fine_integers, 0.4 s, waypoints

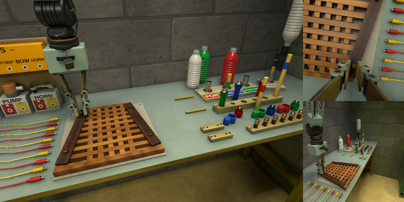R 793 -246 60, 0 0 -100, -1 100 0, 18. Base. Camera 152 -356 429, 84 -23 -50, -27 -96 -2
79307,-24559,6017,132,-31403,-77,1756,0,0,0

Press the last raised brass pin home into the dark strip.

79325,-24446,6836,139,-31408,-36,1757,1,5,1
